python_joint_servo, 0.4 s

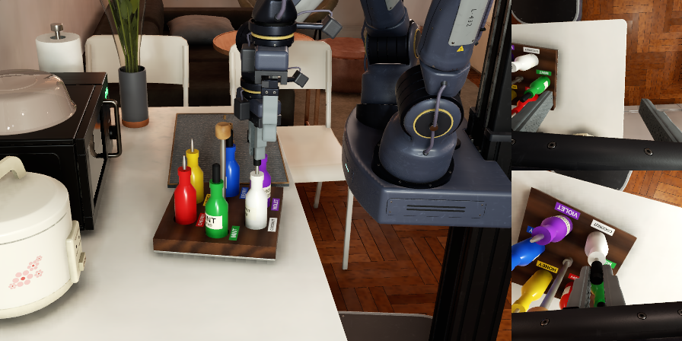R joints -65 56 -25 86 9 56 15, 372 147 945, 0 0 -100, -44 90 0, 15. L joints 0 -2 -16 99 -20 78 -12, 349 383 1110, 0 0 -100, 0 100 0, 110. Torso joints 529. Base. Camera 348 1308 1474, 2 -90 -44, -100 -3 2
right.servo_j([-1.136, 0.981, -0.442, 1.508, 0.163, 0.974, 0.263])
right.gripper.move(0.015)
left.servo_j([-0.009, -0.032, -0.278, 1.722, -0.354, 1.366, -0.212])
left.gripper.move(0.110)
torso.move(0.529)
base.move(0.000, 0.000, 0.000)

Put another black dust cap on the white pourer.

right.servo_j([-1.122, 1.015, -0.430, 1.524, 0.170, 0.922, 0.257])
right.gripper.move(0.010)
